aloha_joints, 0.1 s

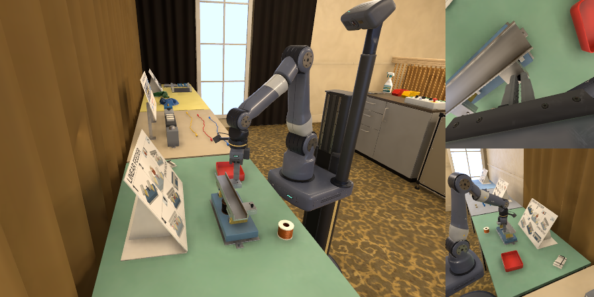R joints -7 20 99 0 60 -136, 433 49 122, 0 0 -100, -60 -80 0, 8. Torso joints 491. Base. Camera 900 779 586, -45 -81 -38, -88 48 2
[-0.131, 0.354, 1.735, -0.002, 1.053, -2.368, 0.07, 0.491, 0.000, 0.000, 0.000]

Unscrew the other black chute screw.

[-0.130, 0.352, 1.732, -0.003, 1.057, -2.813, 0.00, 0.492, 0.000, 0.000, 0.000]
